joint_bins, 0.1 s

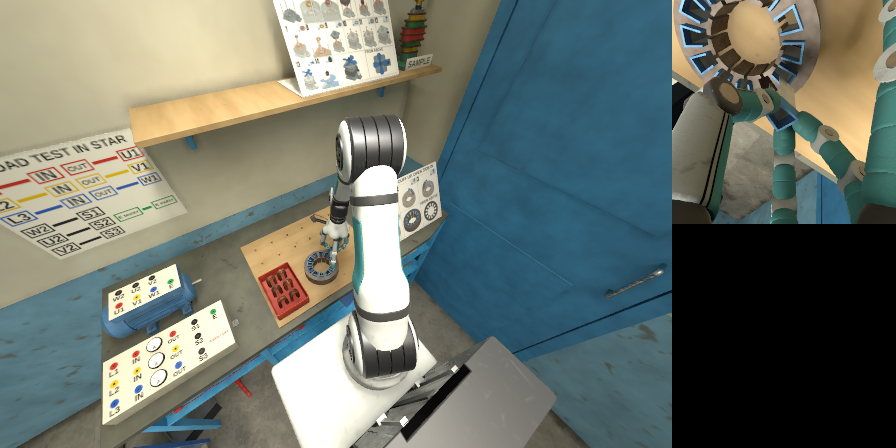R joints 25 30 117 10 41 75, 464 -154 126, -7 16 -98, -32 -94 -13, 15, tips 0 -17 146, 95 -31 143, 8 12 146, -8 12 146, -89 -29 145. Torso joints 791. Base. Camera 7 142 886, 55 -37 -75, -56 -83 0

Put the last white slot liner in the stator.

129 129 132 132 124 131 0 128 128 128 128 128 128 128 128 128 128 128 128 128 128 128 128 128 128 128
